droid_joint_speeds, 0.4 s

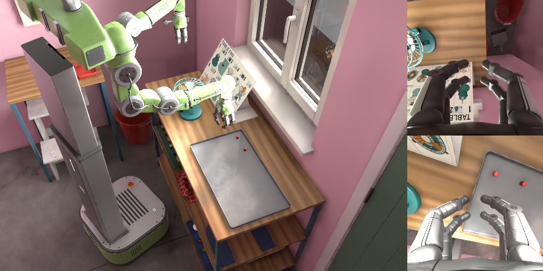R joints 14 -1 56 38 143 113 -140, 525 -306 109, -2 0 -100, -2 -100 0, 20, tips 19 -18 146, 18 18 147, -18 17 146, -18 -18 147. L joints 0 39 45 20 133 131 16, 666 194 299, 0 0 -100, 45 89 0, 23, tips 18 19 146, 18 -20 147, -18 -20 146, -18 19 146. Torso joints 819. Base. Camera -452 -1250 1486, 45 51 -74, 75 -67 0

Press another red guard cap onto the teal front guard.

[0.20, 0.67, -0.68, -0.36, 0.25, -0.51, 0.23, 0.84, 0.000, 0.000, 0.000, 0.000, 0.000, 0.000, 0.000, 0.000, 0.000, 0.000, 0.000, 0.000, 0.00, -0.02, 0.02, 0.00, -0.01, 0.01, -0.01, 0.82, 0.000, 0.000, 0.000, 0.000, 0.000, 0.000, 0.000, 0.000, 0.000, 0.000, 0.000, 0.000, 0.000, 0.000, 0.000, 0.000]
